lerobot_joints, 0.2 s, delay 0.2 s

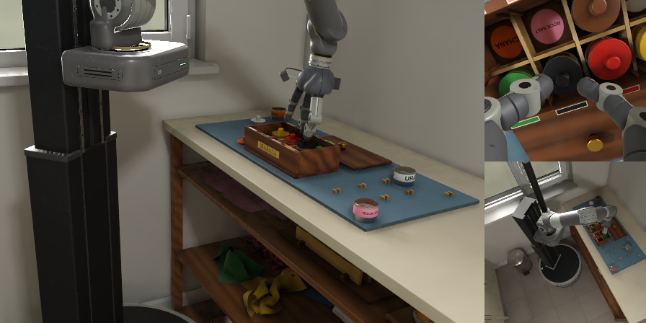R joints 1 54 48 108 -65 59 -57, 446 294 104, -11 -6 -99, -44 90 0, 25, tips 0 -25 175, 30 110 168, 0 23 178, -30 111 168. Torso joints 887. Base. Camera 737 -1137 516, -30 90 -33, 94 33 4
{"j1.pos": 0.9, "j2.pos": 54.1, "j3.pos": 47.9, "j4.pos": 108.1, "j5.pos": -65.2, "j6.pos": 58.8, "j7.pos": -57.3, "grip.pos": 16, "thumb_x.pos": 0.0, "thumb_y.pos": -25.0, "thumb_z.pos": 175.3, "index_x.pos": 30.3, "index_y.pos": 110.0, "index_z.pos": 168.1, "middle_x.pos": 0.0, "middle_y.pos": 22.9, "middle_z.pos": 177.5, "ring_x.pos": -30.3, "ring_y.pos": 110.6, "ring_z.pos": 168.1, "t1.pos": 886.7, "forward.pos": 0.0, "left.pos": 0.0, "turn_left.pos": 0.0}

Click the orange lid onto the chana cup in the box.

{"j1.pos": -8.3, "j2.pos": 44.9, "j3.pos": 43.1, "j4.pos": 117.7, "j5.pos": -55.9, "j6.pos": 45.8, "j7.pos": -24.8, "grip.pos": 17, "thumb_x.pos": 0.0, "thumb_y.pos": -25.7, "thumb_z.pos": 175.3, "index_x.pos": 30.3, "index_y.pos": 123.7, "index_z.pos": 156.9, "middle_x.pos": 0.0, "middle_y.pos": 23.6, "middle_z.pos": 177.5, "ring_x.pos": -30.3, "ring_y.pos": 124.8, "ring_z.pos": 156.7, "t1.pos": 887.2, "forward.pos": 0.0, "left.pos": 0.0, "turn_left.pos": 0.0}
